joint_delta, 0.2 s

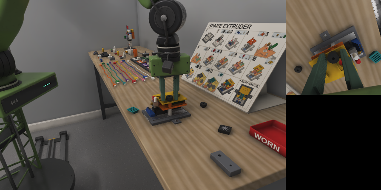R joints 7 39 110 1 31 -114, 804 -91 67, 0 0 -100, -96 -29 0, 29. Torso joints 597. Base. Camera 846 -644 317, -21 90 -38, 98 20 -7

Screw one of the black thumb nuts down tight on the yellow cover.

R502500500509500291500 B500500500
